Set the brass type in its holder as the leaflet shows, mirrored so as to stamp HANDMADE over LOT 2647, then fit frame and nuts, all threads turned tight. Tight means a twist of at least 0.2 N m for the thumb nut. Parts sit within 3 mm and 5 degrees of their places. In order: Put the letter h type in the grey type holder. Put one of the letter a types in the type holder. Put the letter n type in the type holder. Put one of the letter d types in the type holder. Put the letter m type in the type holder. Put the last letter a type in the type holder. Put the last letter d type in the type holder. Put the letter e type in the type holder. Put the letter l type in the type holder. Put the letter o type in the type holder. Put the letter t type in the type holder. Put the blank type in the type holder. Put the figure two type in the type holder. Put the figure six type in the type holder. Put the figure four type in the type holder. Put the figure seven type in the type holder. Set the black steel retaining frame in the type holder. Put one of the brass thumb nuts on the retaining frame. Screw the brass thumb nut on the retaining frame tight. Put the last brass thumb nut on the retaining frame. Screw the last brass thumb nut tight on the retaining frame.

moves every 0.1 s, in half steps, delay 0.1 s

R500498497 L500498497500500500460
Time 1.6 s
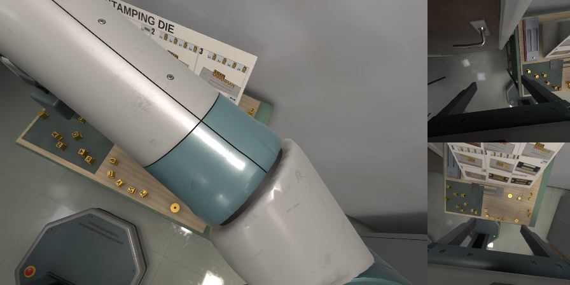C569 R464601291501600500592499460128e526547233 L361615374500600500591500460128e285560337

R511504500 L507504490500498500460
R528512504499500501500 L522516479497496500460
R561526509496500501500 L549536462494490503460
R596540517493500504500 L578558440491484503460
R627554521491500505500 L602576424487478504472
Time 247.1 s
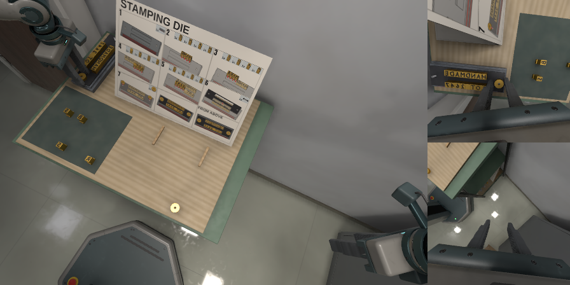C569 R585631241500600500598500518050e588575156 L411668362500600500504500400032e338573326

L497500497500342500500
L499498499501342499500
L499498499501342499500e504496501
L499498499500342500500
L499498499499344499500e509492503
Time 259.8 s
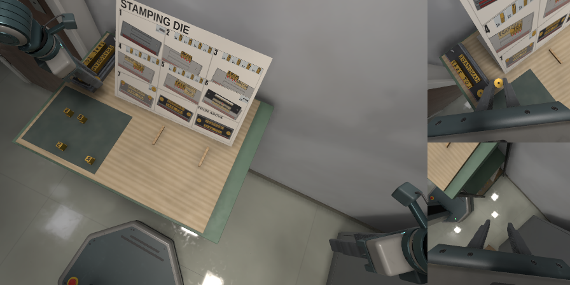C569 R585631241500600500598500518050e588575156 L426658355523596519564500423024e330573323

L460498610500420500500e529498513
L463498610500420500500e539498517
L468498613501422501500e552494521
L477500615501426501500
L496502622501434501500
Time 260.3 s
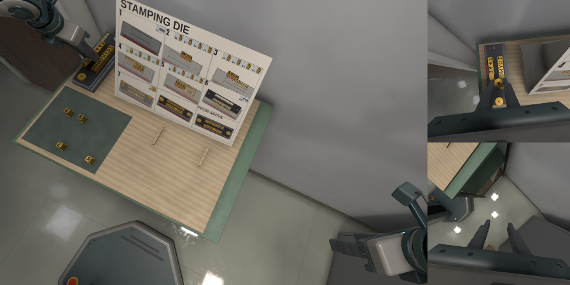C569 R585631241500600500598500518050e588575156 L418658380508596527596500472024e338572326

L514504623501442501500
L539508610503450500500
L557512591503456500500e631520530
L562516566504464498500e621516523
L558518543504470498500e604516515
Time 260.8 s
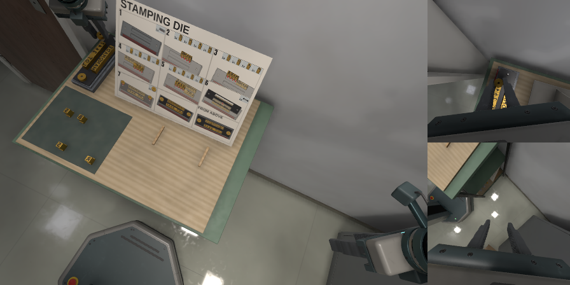C569 R585631241500600500598500518050e588575156 L425661401498596528600500507024e359575332

L539514523503480500500e574516509
hold
hold
hold
hold
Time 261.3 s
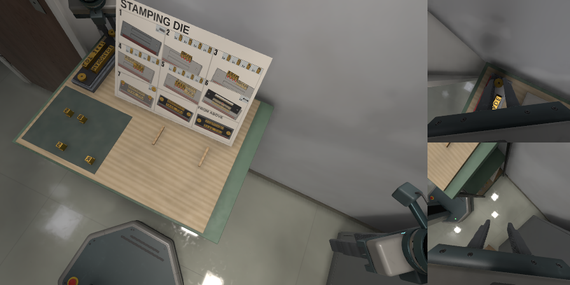C569 R585631241500600500598500518050e588575156 L430663404495596529599500516024e368577333

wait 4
L500500497
L498504496
L500508494
L498510496
L497510497
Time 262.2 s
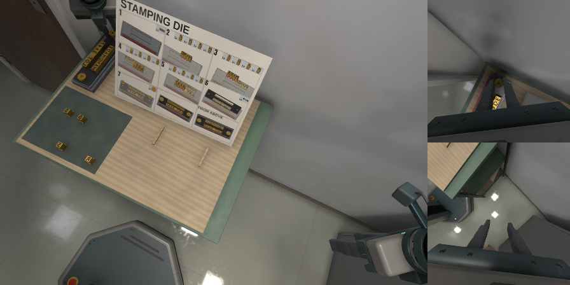C569 R585631241500600500598500518050e588575156 L430663404495596529599500515024e368577333

L499510499
L499510499
L499508499
L499508499
L499506499
